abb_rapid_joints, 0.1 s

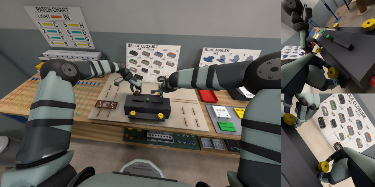R joints 133 9 37 102 34 3 -7, 562 -80 100, -1 -1 -100, 99 11 -1, 20, tips 13 17 105, 12 62 105, 5 37 59, -9 35 51. L joints 120 14 24 71 -16 -53 -80, 564 82 101, 0 0 -100, 7 100 0, 21, tips 12 -17 105, 13 -63 106, 5 -37 61, -9 -34 54. Torso joints 673. Base. Head 6 49. Camera 133 9 584, 65 7 -75, 10 -99 0
T_ROB_R: MoveAbsJ [132.8,8.7,36.6,102.0,33.9,3.3,-6.9], vmax, fine, tool0;
T_ROB_R: g_MoveTo 20.0;
T_ROB_R: Set_thumb [12.6,17.0,104.6];
T_ROB_R: Set_index [12.2,61.9,105.0];
T_ROB_R: Set_middle [5.3,37.3,58.7];
T_ROB_R: Set_ring [-8.8,34.8,51.4];
T_ROB_L: MoveAbsJ [120.1,13.7,24.0,71.1,-15.8,-52.8,-80.1], vmax, fine, tool0;
T_ROB_L: g_MoveTo 20.6;
T_ROB_L: Set_thumb [12.3,-16.6,104.7];
T_ROB_L: Set_index [13.0,-62.8,105.7];
T_ROB_L: Set_middle [5.3,-36.8,61.1];
T_ROB_L: Set_ring [-8.7,-34.3,54.2];
Set_torso [673.4];
Set_base [0.0,0.0,0.0];
Set_head [5.9,48.8];

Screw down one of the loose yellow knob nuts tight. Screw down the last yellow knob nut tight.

T_ROB_R: MoveAbsJ [132.2,15.3,33.1,101.0,19.5,-1.6,-31.0], vmax, fine, tool0;
T_ROB_R: g_MoveTo 20.4;
T_ROB_R: Set_thumb [12.7,17.0,104.6];
T_ROB_R: Set_index [12.2,62.2,104.9];
T_ROB_R: Set_middle [5.3,37.3,60.7];
T_ROB_R: Set_ring [-8.8,33.8,55.4];
T_ROB_L: MoveAbsJ [126.8,17.6,26.4,86.4,-3.5,-30.6,-68.1], vmax, fine, tool0;
T_ROB_L: g_MoveTo 21.0;
T_ROB_L: Set_thumb [12.4,-16.6,105.0];
T_ROB_L: Set_index [12.2,-63.0,105.7];
T_ROB_L: Set_middle [5.2,-36.9,62.6];
T_ROB_L: Set_ring [-8.8,-34.3,54.7];
Set_base [-0.1,0.0,0.0];
